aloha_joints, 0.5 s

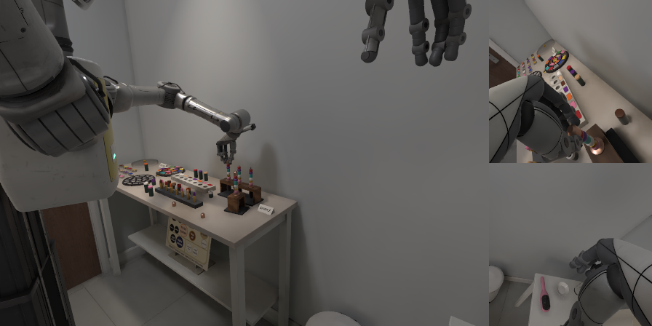R joints 26 125 -6 120 111 -59 34, 500 -454 1338, 0 0 -100, 100 0 0, 104, tips 9 -10 133, 25 112 135, 7 113 135, -11 113 131. L joints 70 67 -85 107 75 -105 165, 588 424 972, 0 0 -100, 32 -95 1, 12, tips 16 -37 134, 25 -65 135, 6 -65 134, -11 -44 71. Torso joints 784. Base. Camera 169 -697 1298, 39 88 -27, 91 -42 -2
[1.230, 1.172, -1.477, 1.873, 1.309, -1.841, 2.876, 0.11, 0.016, -0.037, 0.134, 0.025, -0.065, 0.135, 0.006, -0.065, 0.134, -0.011, -0.044, 0.071, 0.452, 2.190, -0.102, 2.097, 1.935, -1.030, 0.589, 1.00, 0.009, -0.010, 0.133, 0.025, 0.112, 0.135, 0.007, 0.113, 0.135, -0.011, 0.113, 0.131, 0.784, 0.000, 0.000, 0.000]

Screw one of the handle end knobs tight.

[1.183, 1.340, -1.577, 2.110, 0.854, -1.526, 2.313, 0.00, 0.018, -0.059, 0.125, 0.023, -0.052, 0.131, 0.006, -0.052, 0.130, -0.011, -0.044, 0.066, 0.450, 2.189, -0.100, 2.097, 1.934, -1.029, 0.589, 1.00, 0.009, -0.010, 0.133, 0.025, 0.112, 0.135, 0.007, 0.113, 0.135, -0.011, 0.113, 0.131, 0.784, 0.000, 0.000, 0.000]
